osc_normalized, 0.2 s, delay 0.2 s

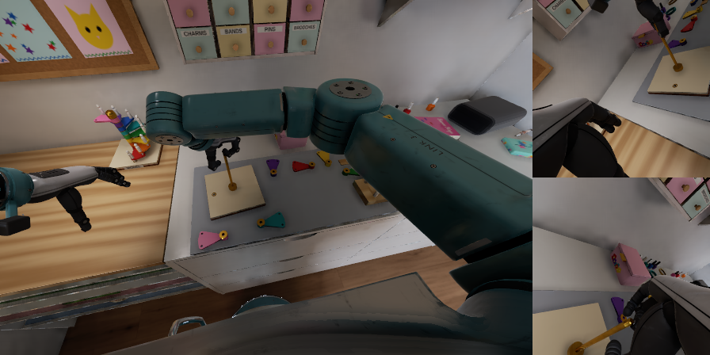R 499 22 165, 0 1 -100, 67 -74 0, 23, tips 17 20 106, 17 74 107, 6 44 74. L 416 304 171, 0 0 -100, -91 42 0, 96, tips 15 12 123, 21 -106 124, 4 -106 125. Base. Head -12 52. Camera 131 -15 537, 60 -13 -79, -21 -98 0

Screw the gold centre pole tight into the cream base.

[0.013, 0.011, -0.060, 0.254, -0.160, 0.467, 0.52, 0.000, 0.000, 0.000, 0.000, 0.000, 0.000, 0.000, 0.000, 0.000, 0.000, 0.000, 0.000, 0.000, 0.000, 0.000, -1.00, 0.000, 0.000, 0.000, 0.000, 0.000, 0.000, 0.000, 0.000, 0.000, 0.000, 0.000, 0.000, 0.000, 0.000]
